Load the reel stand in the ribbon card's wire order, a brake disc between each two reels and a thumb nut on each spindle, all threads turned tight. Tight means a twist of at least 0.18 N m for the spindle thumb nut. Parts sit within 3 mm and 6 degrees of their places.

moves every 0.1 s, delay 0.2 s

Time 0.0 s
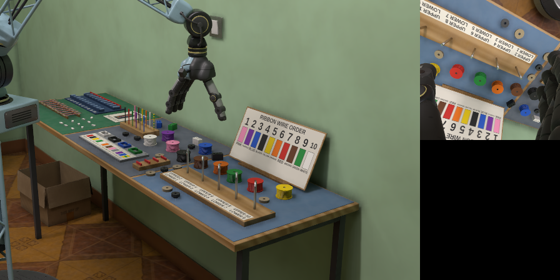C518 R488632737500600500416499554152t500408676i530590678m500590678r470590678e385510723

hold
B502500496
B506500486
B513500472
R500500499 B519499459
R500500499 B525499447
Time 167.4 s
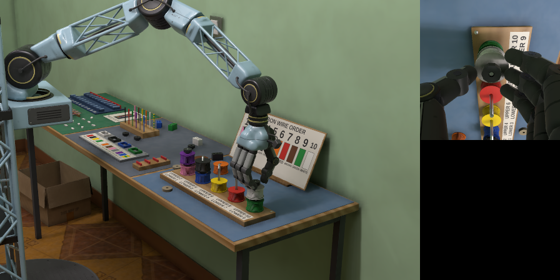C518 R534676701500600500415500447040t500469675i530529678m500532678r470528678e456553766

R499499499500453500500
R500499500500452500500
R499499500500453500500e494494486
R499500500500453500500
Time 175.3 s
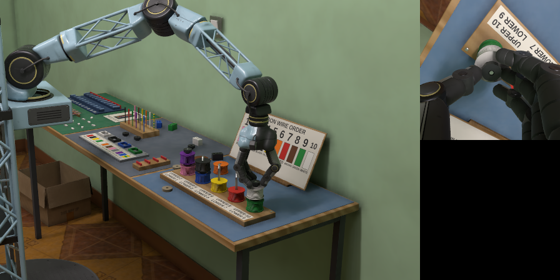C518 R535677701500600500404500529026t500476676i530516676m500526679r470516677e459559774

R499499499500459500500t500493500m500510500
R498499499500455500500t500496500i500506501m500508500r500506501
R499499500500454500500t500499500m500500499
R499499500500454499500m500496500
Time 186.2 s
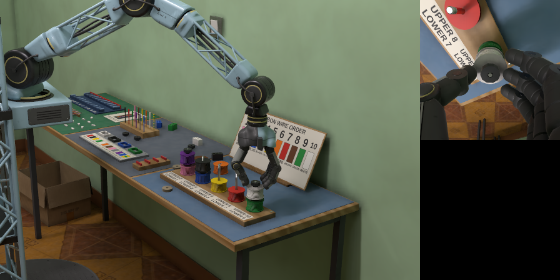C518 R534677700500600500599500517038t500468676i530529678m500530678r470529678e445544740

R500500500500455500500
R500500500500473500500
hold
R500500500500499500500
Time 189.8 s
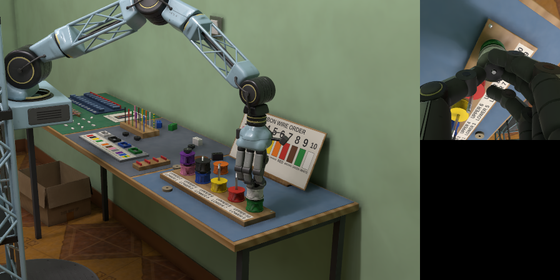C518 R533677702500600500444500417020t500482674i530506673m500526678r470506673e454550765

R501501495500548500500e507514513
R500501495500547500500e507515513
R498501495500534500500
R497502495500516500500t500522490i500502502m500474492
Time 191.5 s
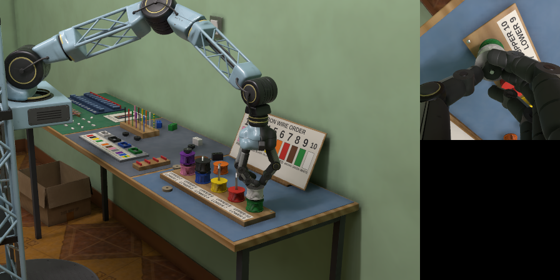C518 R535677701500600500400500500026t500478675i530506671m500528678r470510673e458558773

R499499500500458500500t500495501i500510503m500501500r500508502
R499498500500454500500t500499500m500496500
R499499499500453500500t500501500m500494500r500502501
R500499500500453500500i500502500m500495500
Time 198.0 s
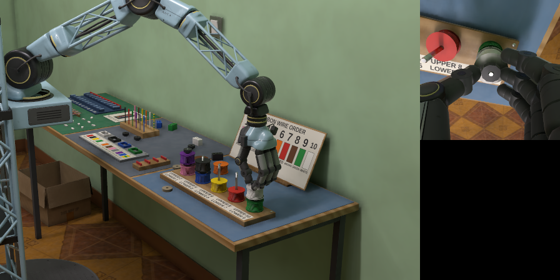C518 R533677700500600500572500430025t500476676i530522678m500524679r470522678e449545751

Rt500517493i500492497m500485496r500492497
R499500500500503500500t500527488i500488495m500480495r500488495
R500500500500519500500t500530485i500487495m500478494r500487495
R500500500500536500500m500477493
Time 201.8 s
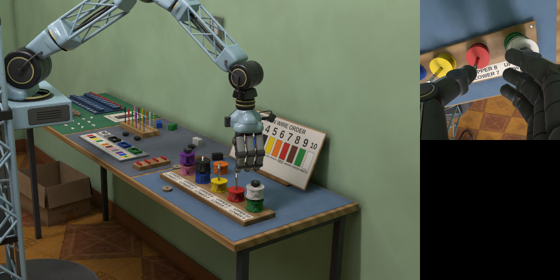C518 R525667714500600500528500404038t500468676i530529678m500529678r470529678e444533765

Rt500452503i500569495m500546503r500568495
Rt500449497i500571483m500546498r500570482
Rt500462495i500547481m500536495r500547481
Rt500480495i500521488
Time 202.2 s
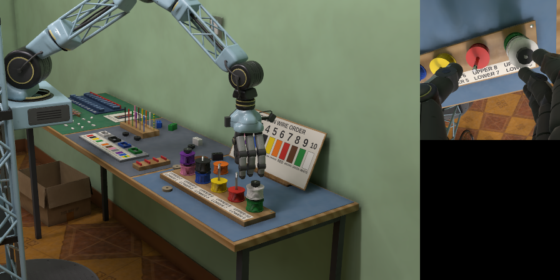C518 R525667714500600500528500404103t500437682i530582680m500564683r470582681e444533765

Rt500490497i500515489r500514490
Ri500511492r500511492
R500500501t500499499i500509493m500499500r500509493
R498497503t500504499m500495499
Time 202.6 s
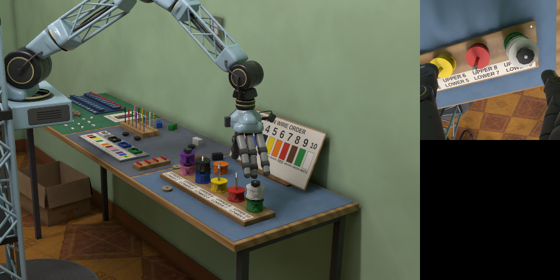C518 R525667714500600500528500404152t500409677i530618662m500590679r470618662e444533765

R496495506t500508500m500492500
R493494511t500510499m500490499
R490495515t500510500m500490500
R487497520t500509500m500490500
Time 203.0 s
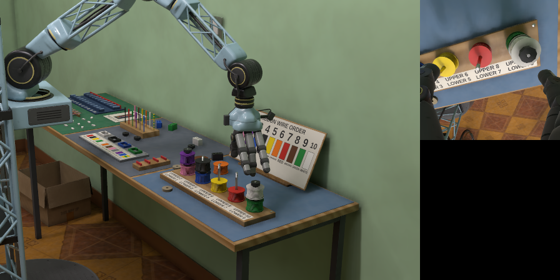C518 R524666715500600500528500404146t500414676i530625657m500583679r470623658e443532766

R485498523t500507500m500490500
R484500526500495501500t500506500m500489500
R483500526500490501500t500506499m500489499
R483500526499486501500t500507500m500489500
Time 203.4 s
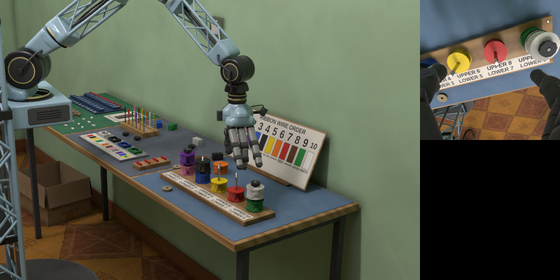C518 R519665724500600500528500404123t500424677i530625657m500570678r470623659e440526771

R483501526499485501500t500508499m500489500
R484502528500483502500t500508499m500489500
R483502527500482502500t500509500m500488500
R483502526499480502500t500509500m500488496
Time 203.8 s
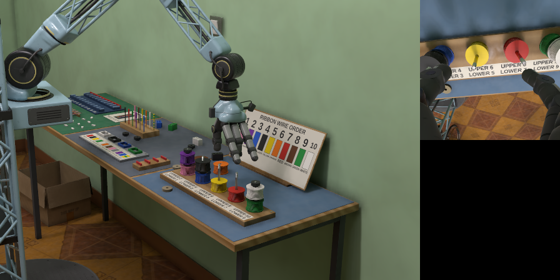C518 R512666735499600499547499412102t500432676i530625657m500557678r470623659e435520775

R483502526499479501500t500509500m500488491
R484502527499478501500t500509500m500489486
R483502526499477502500t500509500m500490486
R483502526499477502500t500509499m500496493
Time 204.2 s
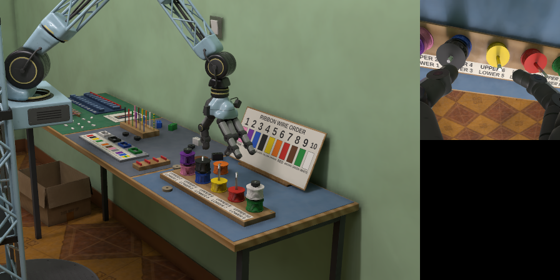C518 R505666746498600497571499430076t500442676i530625657m500541672r470623659e430516779

R483503527499476501500t500510494m500496495
R483503527498475501500t500511489m500497498
R483503527498475501500t500511485
R483503527498475501500t500511487
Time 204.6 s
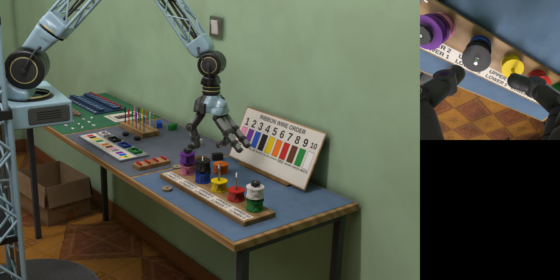C518 R497667757498600495591500459057t500453673i530625657m500534661r470623659e426512782

R483502526498475500500t500508495m500496499
R482503526498475500500t500505503i500497503m500487495r500499501
R483503527499475500500t500496502i500500499m500500501r500502498
R483504526499475500500t500499497i500500499m500503501
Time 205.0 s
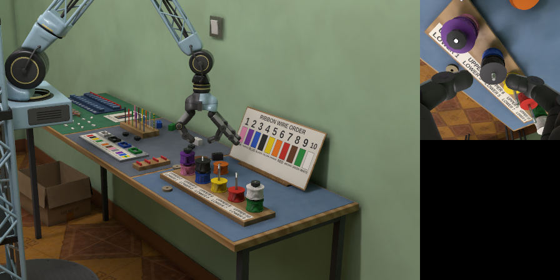C518 R490669768500600491600499495041t500466660i530625657m500530660r470623659e421508786

R483505526498476500500t500500496i500502498
R483506526498476500500t500501499i500501500m500498499r500502498
R483508526499477500500t500506499i500497503m500487495r500498501
R483510524499478500500t500500499i500500501m500501500r500502498
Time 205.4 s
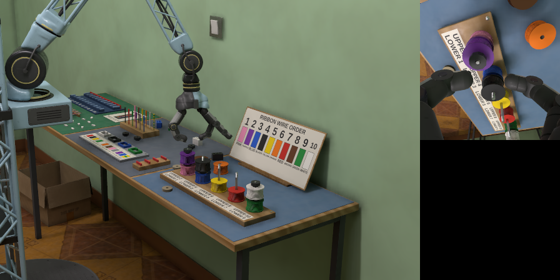C518 R483671779504599489595499531042t500465659i530625657m500530660r470622659e417505789

R484511524499479499500t500503498i500499500m500501500
R485513525499480499500t500499500i500502498m500508503r500505496
R485515523499481499500r500505496
R486519521499482499500t500499500i500503497r500504496
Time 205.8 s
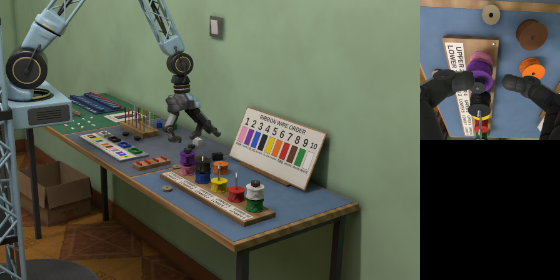C518 R477674788508599490582500557036t500467658i530624657m500526658r470620661e415504793

R487521518499484499500
R490523515500486499500
R493524511500488500500i500503497m500501500
R495522507500493500500r500503497
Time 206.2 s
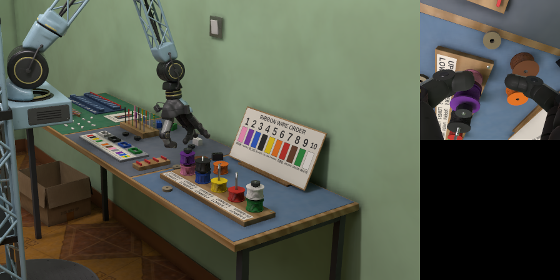C518 R471683798512599491562500578040t500467658i530621661m500530660r470621660e417507799

R497520505i500503497
R498516503i500503497
R499513501r500503497
Ri500503497
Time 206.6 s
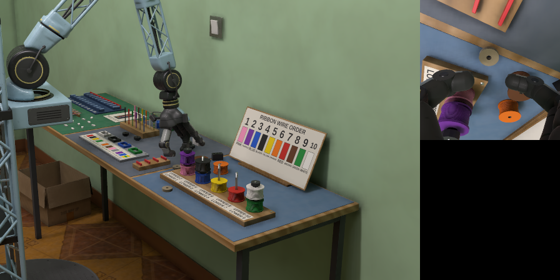C518 R469692801513599492555500583041t500467658i530619662m500531660r470620661e422513805

R500502500i500506494
Rr500503497
Rr500503497
R500501500r500506494
R499509500
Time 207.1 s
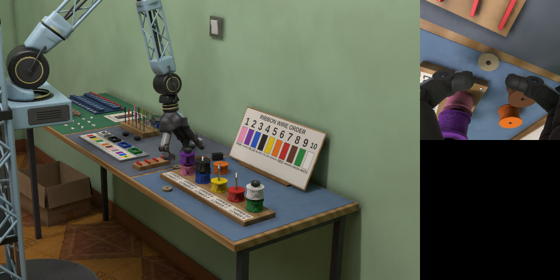C518 R469695801513599492555500583041t500467658i530619662m500531660r470618663e425515807

R499518500
R500523500
R500521500
R500515500
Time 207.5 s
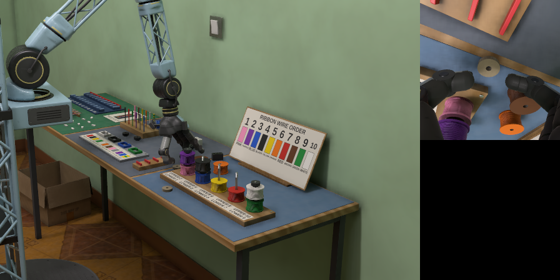C518 R468700801513599492555500583041t500467658i530619662m500531660r470619662e427518808

R500510500
Ri500506495
Ri500505495
hold
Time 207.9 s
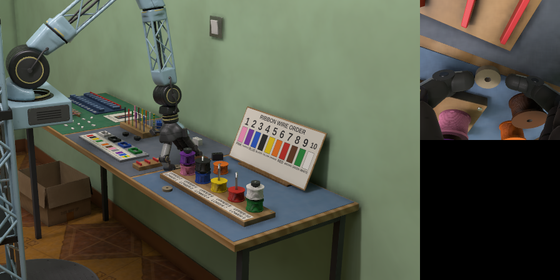C518 R468705801514599493555499583041t500467657i530621660m500531660r470619662e432524811

Rt500499501
Rt500501501m500498500
Rt500505501i500502498m500495500
Rt500508501m500492500
Rt500511501m500490500
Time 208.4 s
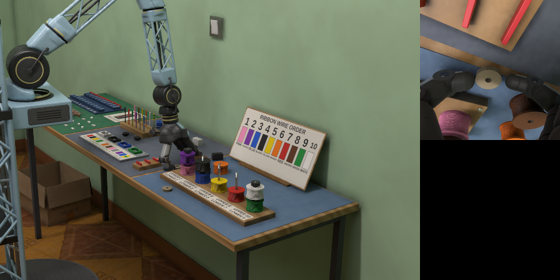C518 R468705801513599492555499583039t500467657i530623659m500530660r470619662e432524811

Rt500510501m500490500
Rt500497500m500498499
Rt500498498i500499500m500495497r500503497
Rt500499497i500496504m500492495r500499501
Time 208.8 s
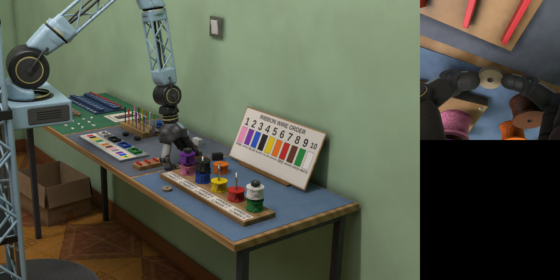C518 R468705801513599492555499583028t500474659i530622659m500525661r470619662e432524811

Rt500501498i500492507r500495504
Rt500505499i500490508m500492498r500494504
R499500500m500494499r500494505
R499488499r500494504
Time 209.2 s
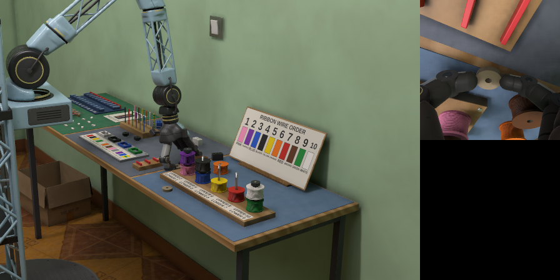C518 R469705801514599493555498583028t500471657i530622660m500523659r470615665e432524810

R500473498t500506498i500490507m500493497r500492505
R503455495i500492506m500492497
R506443490i500494504r500495503
R512440480i500494504r500495502
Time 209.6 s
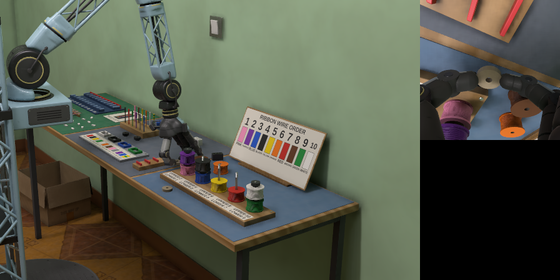C518 R469698801514599492555499583027t500472657i530611668m500523660r470607671e428519808

R518444470i500498501r500496502
R525455460r500496502e478479464
R530468452r500495502e489490471
R534482448e503500468
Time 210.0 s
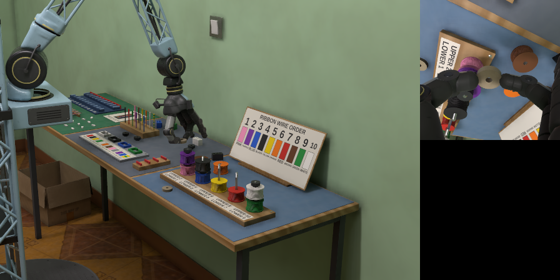C518 R474674792514599492555499583027t500472657i530603674m500523660r470601674e414503792

R537492443499500500500e512507463
R537500441r500498501e518513463
R536505442e521516464
R536506443
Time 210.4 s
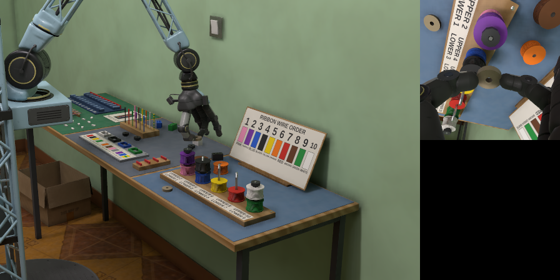C518 R487667772513599492555500583027t500472657i530603673m500523660r470596676e413502778

R535507444
R530506452
R524504463
R514502479
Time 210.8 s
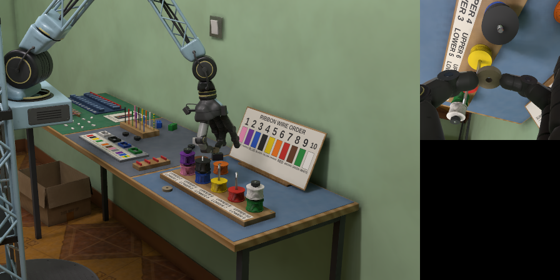C518 R504670746513599492555500583027t500472657i530603673m500523660r470595676e422509762

R505501492
hold
hold
R495508503
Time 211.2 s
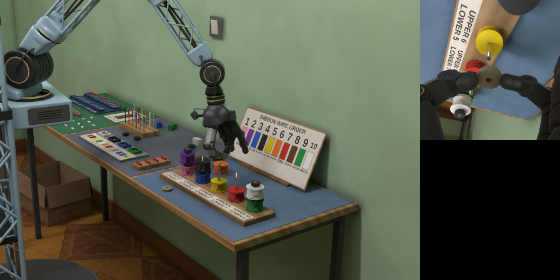C518 R509671738513599492555500583027t500472657i530603674m500523660r470595676e426514756

R491515505
R493516504
R497511501
R499509500
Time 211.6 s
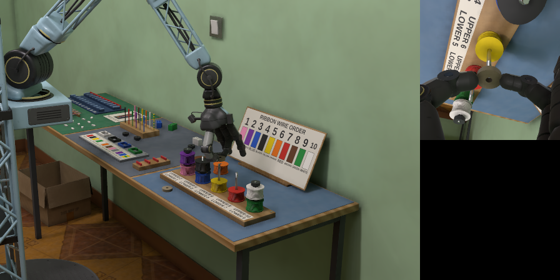C518 R507675739513599491555500583027t500472657i530603674m500523660r470595676e426514756

R500507500
R500504501
R500502500
hold
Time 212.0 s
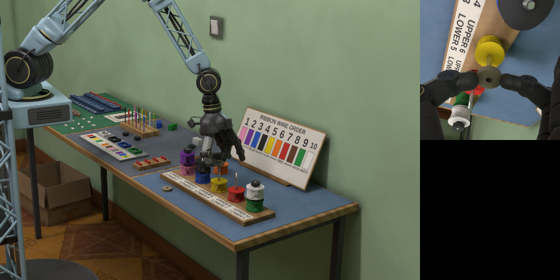C518 R507678739513599491555500583027t500472657i530603674m500523660r470595676e429516756

R500500500
R500500501
R500504501
R500508500
R500508500
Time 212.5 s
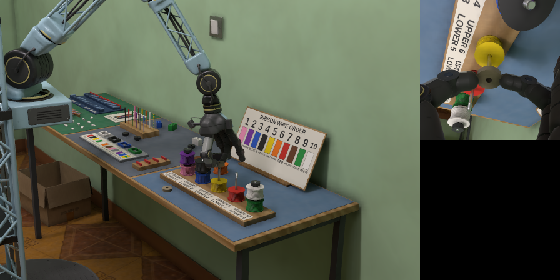C518 R507679739513599491555500583027t500472657i530603674m500523660r470595676e429517756

R500506500
R500504500
R500506500
R500514500
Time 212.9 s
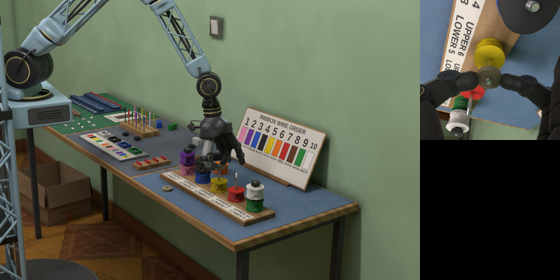C518 R506682739513599491555500583027t500472657i530603674m500523660r470595676e431519756

R500523500
R500524500
R500518500
R500509500
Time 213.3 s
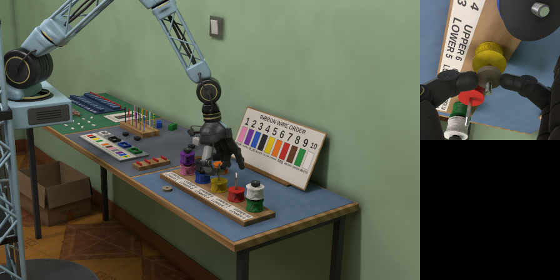C518 R506687739513599492555500583027t500472657i530603674m500523660r470595676e434522756

R500503500
hold
hold
Rt500504499i500504498m500494498
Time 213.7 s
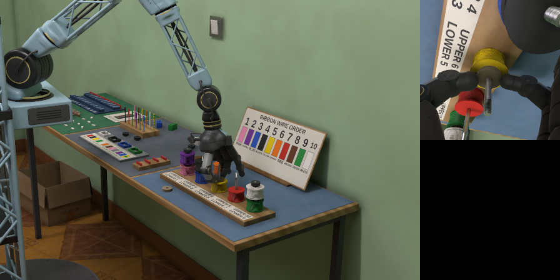C518 R507692739513599491555500583027t500473657i530603674m500523660r470595676e437525756

Rt500501499i500501499m500498499
Rt500499500i500499500m500501500
Ri500499501
Rt500499500m500501500
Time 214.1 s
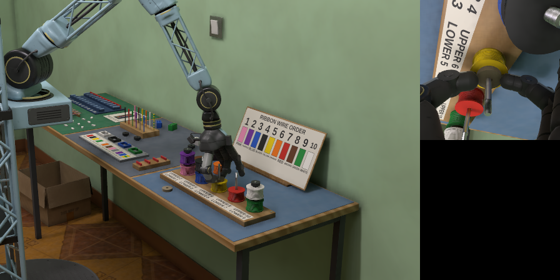C518 R506692739513599491555500583028t500472657i530604673m500524660r470595676e437525756

R500498500500502500500t500499500m500501500
R500486500501512501500t500497500i500502499m500504500r500504498
R499471501501523501500t500493501i500508494m500507500r500512494
R494453502502532502500t500495500i500514490m500506500r500517491
R486444504502538502500t500498500i500510492m500503500r500516490
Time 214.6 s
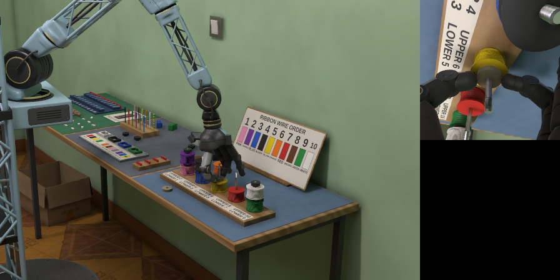C518 R506690739512599491561500579032t500470657i530604673m500526660r470595676e436524757

R472447505503544502500i500509493r500515489
R457459509504547502500i500512490r500513490
R445483511504549501500i500513490r500510492
R440506511504550501500r500506495
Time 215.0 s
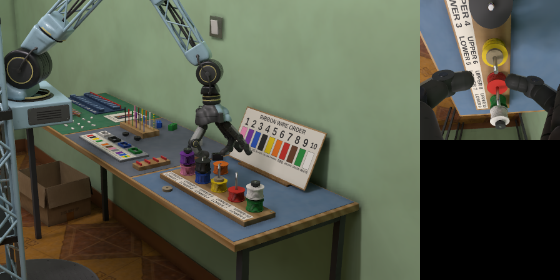C518 R500669740505599490593499537041t500466657i530612668m500531660r470614666e425511769

R441526511505550501500
R447536510504549500500
R458547507503546499500
R469553506503541499500
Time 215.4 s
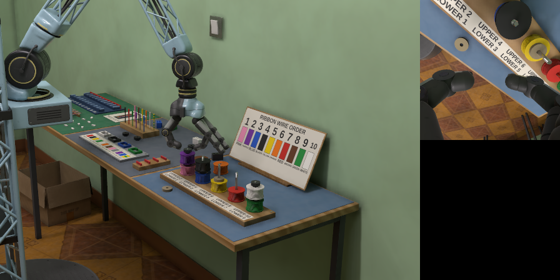C518 R480667744500600494597499475041t500467657i530623659m500531660r470624658e417504776

R482549503503535499500
R492537500502529498500
R497520500501517499500
hold
